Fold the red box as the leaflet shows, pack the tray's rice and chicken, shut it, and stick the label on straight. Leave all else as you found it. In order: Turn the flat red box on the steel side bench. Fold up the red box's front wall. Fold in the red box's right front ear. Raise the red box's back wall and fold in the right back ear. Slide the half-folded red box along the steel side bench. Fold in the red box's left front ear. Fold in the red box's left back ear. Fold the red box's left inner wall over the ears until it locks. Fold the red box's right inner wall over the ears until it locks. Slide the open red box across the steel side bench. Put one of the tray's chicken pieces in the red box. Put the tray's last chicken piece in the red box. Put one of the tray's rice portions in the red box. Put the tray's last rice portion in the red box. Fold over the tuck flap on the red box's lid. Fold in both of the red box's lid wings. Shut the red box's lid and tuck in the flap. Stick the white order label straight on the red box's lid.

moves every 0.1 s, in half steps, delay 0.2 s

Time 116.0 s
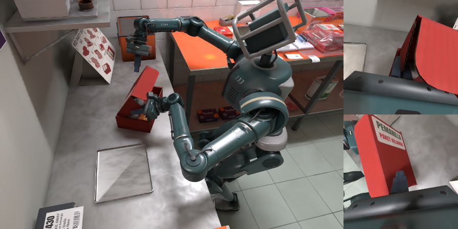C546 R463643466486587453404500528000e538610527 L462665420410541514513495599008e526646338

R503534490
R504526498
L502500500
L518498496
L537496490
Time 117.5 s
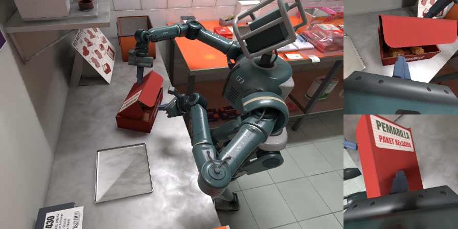C546 R468654459489588454403500522000e535613525 L495660424434558547558500581000e538636322

L495492581495510493500e443486579
R502508502 L496494553498506496500
L497496525
hold
hold
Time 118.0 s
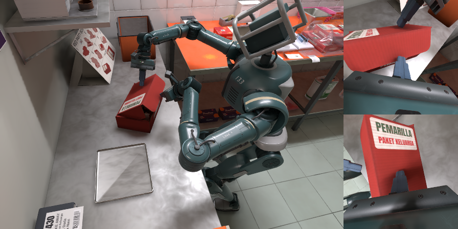C546 R470656458489588454403500522000e536615527 L497658443444564552568500573000e524631339

hold
hold
hold
L498502498
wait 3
R498504502500500500500 L488502501500498500500
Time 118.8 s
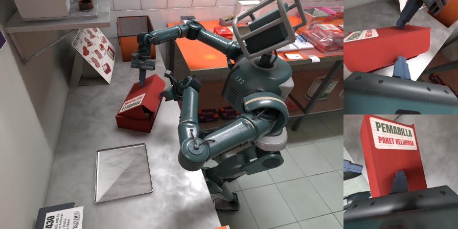C546 R470656458489588454403500522000e536615527 L496657443444564552569500573000e523631339

R498504502500498500500 L478508503
L476528501
R500506502 L475544497
L471542497
R500502502 L468530500
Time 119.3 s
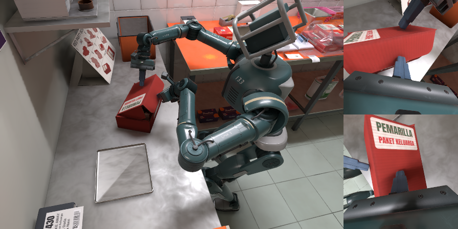C546 R470657458490588454402500521000e536615527 L492661444444564552568500573000e523633340

R502506502 L474520503
R506510499 L484514502
R508514499 L492512501
R508516499 L496510500
R508516499 L502506500
